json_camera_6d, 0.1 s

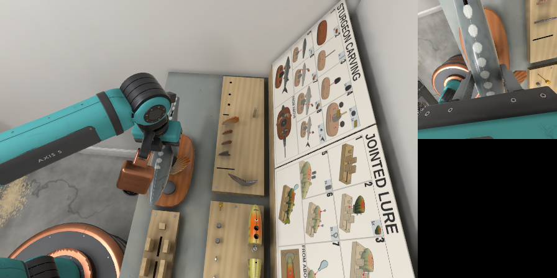R -123 30 726, 3 49 87, 99 10 -9, 52. Base. Camera 1645, -3 -50 -87
{"arm": {"position": [-0.123, 0.030, 0.726], "rotation": [0.130, -0.864, 0.487, 0.991, 0.100, -0.088], "gripper": 0.052}, "base": [0.000, 0.000, 0.000]}

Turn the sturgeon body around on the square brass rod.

{"arm": {"position": [-0.123, 0.033, 0.732], "rotation": [0.130, -0.863, 0.487, 0.991, 0.100, -0.088], "gripper": 0.042}, "base": [0.000, 0.000, 0.000]}
